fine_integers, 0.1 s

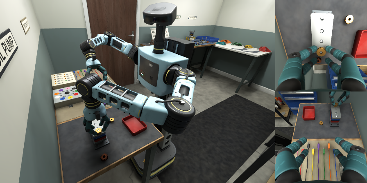R 412 -116 174, -1 66 -75, 100 1 0, 71, tips 19 -44 130, 19 43 131, -19 43 131, -19 -44 131. L 507 177 98, -1 0 -100, -100 -3 1, 20, tips 19 18 131, 19 -18 131, -19 -18 131, -19 18 131. Base. Camera 570 584 546, -45 -71 -54, -86 51 5
41171,-11556,17411,-17942,-18138,-6746,7072,1858,-4380,13048,1857,4312,13093,-1857,4306,13078,-1857,-4358,13105,50708,17732,9770,22492,-21877,-92,1975,1865,1828,13129,1857,-1767,13134,-1857,-1803,13123,-1857,1830,13103,0,0,0

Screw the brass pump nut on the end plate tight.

41177,-11541,17407,-17944,-18152,-6755,7036,1854,-4372,13048,1857,4281,13094,-1857,4336,13076,-1857,-4398,13106,50739,17704,9069,28381,-13414,-36,684,1865,1350,12975,1857,-1025,12931,-1857,-946,12920,-1857,1095,12899,-17,6,7
